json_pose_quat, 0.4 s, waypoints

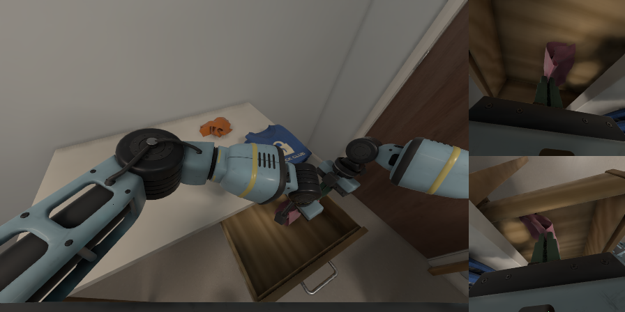R 484 -291 801, -14 31 -94, -89 -46 -2, 4. L 439 -216 800, 16 -30 -94, 88 47 1, 3. Base. Head 0 46. Camera 201 0 1293, 70 0 -72, 0 -100 0
{"right": {"position": [0.484, -0.291, 0.801], "rotation": [0.099, -0.842, 0.511, 0.142], "gripper": 0.004}, "left": {"position": [0.439, -0.216, 0.800], "rotation": [0.150, 0.509, 0.843, -0.087], "gripper": 0.003}, "base": [0.000, 0.000, 0.000], "head": [0.000, 0.801]}

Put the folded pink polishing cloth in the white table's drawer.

{"right": {"position": [0.453, -0.307, 0.775], "rotation": [0.078, -0.840, 0.515, 0.153], "gripper": 0.006}, "left": {"position": [0.409, -0.232, 0.776], "rotation": [0.132, 0.509, 0.843, -0.112], "gripper": 0.005}, "head": [-0.001, 0.801]}
